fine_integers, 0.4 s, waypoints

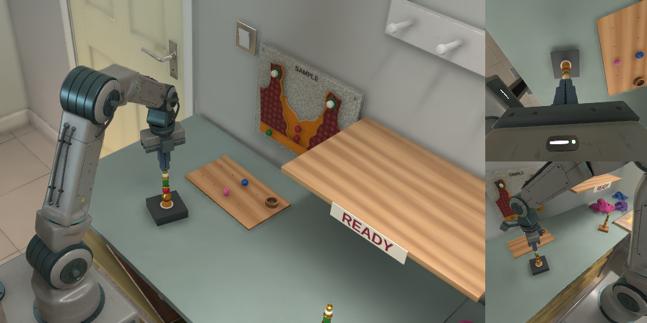R 465 154 1036, 1 0 -100, 96 -29 1, 1. Base. Camera -308 -917 2101, 56 55 -62, 73 -68 4
46492,15416,103645,25179,18637,77,115,0,0,0

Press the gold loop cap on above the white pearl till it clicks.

46544,15420,103036,25186,18633,69,0,3,0,0
